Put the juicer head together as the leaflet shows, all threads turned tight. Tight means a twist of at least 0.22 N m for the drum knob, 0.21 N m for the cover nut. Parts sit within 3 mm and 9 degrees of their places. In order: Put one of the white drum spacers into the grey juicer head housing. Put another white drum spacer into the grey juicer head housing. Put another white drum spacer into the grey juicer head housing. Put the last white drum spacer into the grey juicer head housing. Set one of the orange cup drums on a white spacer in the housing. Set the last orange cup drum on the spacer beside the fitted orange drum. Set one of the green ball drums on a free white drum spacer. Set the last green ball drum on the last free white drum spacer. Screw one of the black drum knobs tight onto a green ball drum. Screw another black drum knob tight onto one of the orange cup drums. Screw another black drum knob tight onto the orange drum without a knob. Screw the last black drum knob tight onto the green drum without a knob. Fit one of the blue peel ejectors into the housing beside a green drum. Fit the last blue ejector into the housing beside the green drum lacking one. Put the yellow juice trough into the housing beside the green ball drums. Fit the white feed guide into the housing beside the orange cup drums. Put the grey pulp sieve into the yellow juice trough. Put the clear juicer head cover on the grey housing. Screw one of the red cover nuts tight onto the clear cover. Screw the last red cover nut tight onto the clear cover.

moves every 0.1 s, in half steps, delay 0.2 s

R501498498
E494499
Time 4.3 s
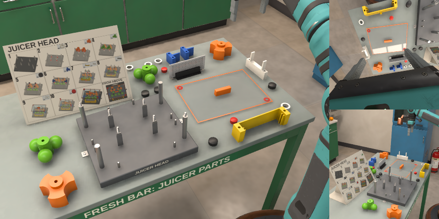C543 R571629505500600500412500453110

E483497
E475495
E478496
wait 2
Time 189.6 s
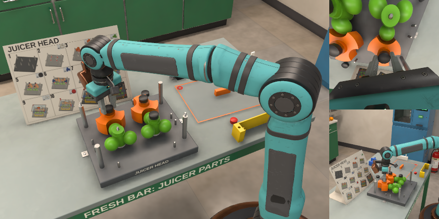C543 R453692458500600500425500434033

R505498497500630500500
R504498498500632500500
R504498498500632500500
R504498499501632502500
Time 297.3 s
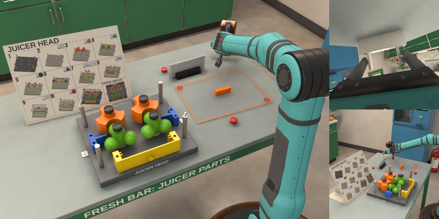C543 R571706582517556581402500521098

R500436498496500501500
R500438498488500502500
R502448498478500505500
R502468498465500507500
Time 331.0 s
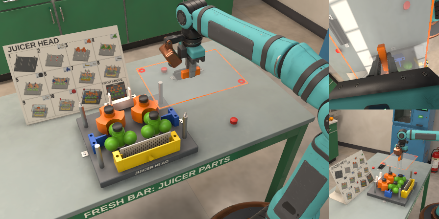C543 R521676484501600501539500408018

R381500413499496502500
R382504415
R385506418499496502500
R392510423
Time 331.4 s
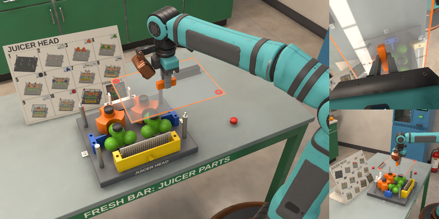C543 R500676469501600501541500409018

R409510434
R430510447497498501500
R456504466
R475502482
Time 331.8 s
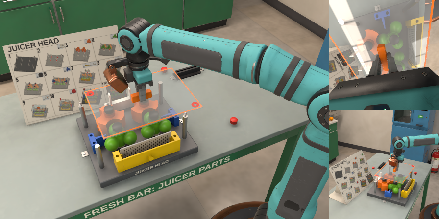C543 R480678455500600501542501409018

hold
hold
hold
hold
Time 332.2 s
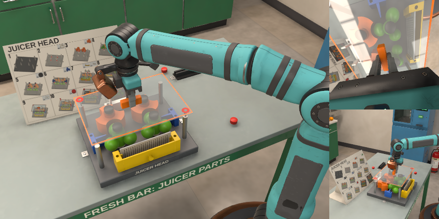C543 R474679451500600500543500410018

hold
hold
hold
R504494500
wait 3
R503496499
R504498497
R504500497
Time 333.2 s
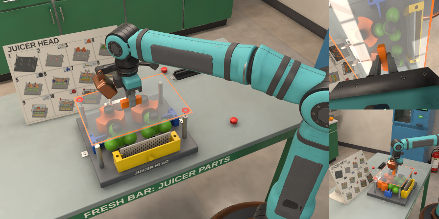C543 R474679451500600500543500410018

R504502497
R503506499
R503506499
R503508499
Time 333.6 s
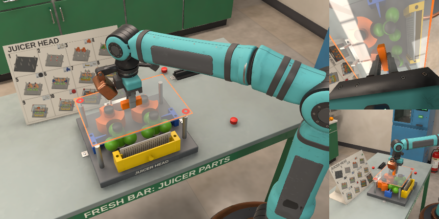C543 R474680451500600500543500410018

R503506499
R503508499
R503506499
R503508499
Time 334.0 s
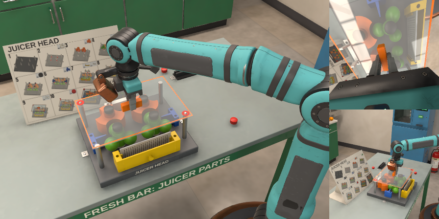C543 R474683451500600500543500410018

R503506499
R503504499
hold
hold
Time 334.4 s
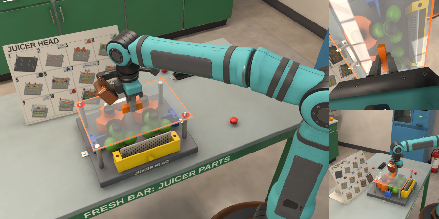C543 R474685451500600500543500410018

hold
R503496499500500500500
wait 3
R503498499500500500511
hold
R502500501
hold
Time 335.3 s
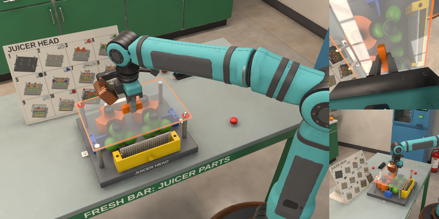C543 R474685451500600500543500410026

hold
hold
R503496499
R503492499
R503482499499500502500
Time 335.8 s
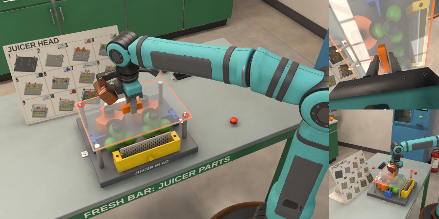C543 R474685451501600500543500410029

R505462498
R513442500
R525428503
R545432508500498500520
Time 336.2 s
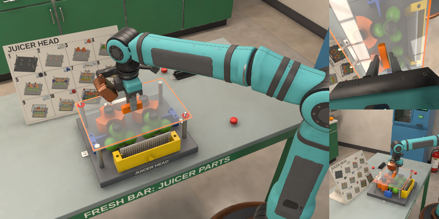C543 R474681451500600500543500410029

R573452515
R598478518500496500500
R616502521502496501500
R626516524502494501500
